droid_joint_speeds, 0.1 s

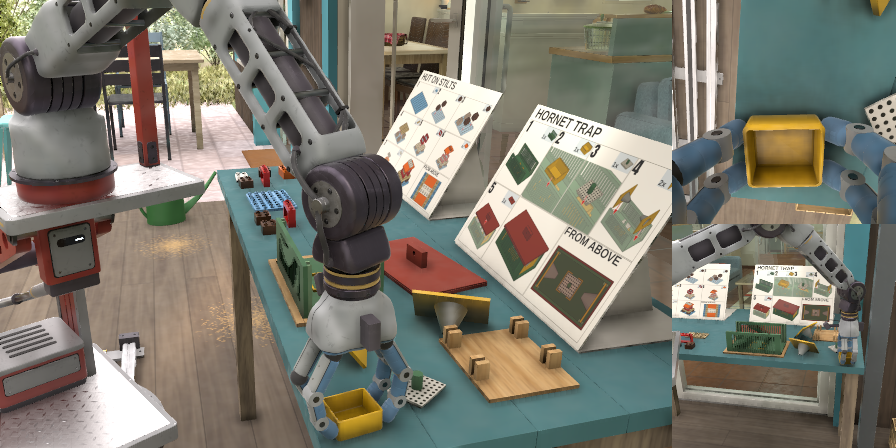R joints -4 60 75 0 45 -69, 954 53 21, 1 1 -100, 29 96 1, 51, tips 18 -33 146, 18 34 146, -18 34 146, -18 -33 146. Torso joints 433. Base. Camera 1406 -369 466, -71 62 -34, 66 75 0

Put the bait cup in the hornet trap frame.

[0.00, -0.02, 0.01, 0.00, 0.01, 0.00, 0.71, 0.000, -0.021, 0.001, 0.000, 0.027, 0.002, 0.000, 0.031, 0.005, 0.000, -0.026, 0.005, 0.000, 0.000, 0.000, 0.00]
